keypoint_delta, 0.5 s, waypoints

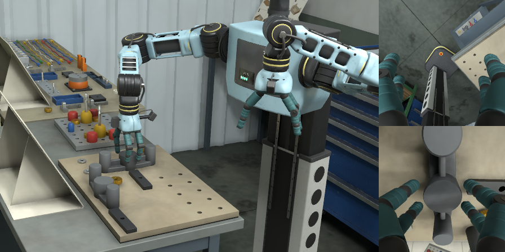R -153 762 1802, 0 100 0, 47 0 -88, 59, tips 19 -38 130, 19 38 131, -19 38 131, -19 -37 131. L 212 496 1385, 0 100 0, -97 0 23, 112, tips 19 66 131, 19 -66 131, -19 -66 131, -19 66 131. Base. Camera 831, 2 35 94, 100 -5 0

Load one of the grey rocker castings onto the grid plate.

R500504500507500487494500512t499509501i500491501m500491500r500509501 L500500500 B500500500
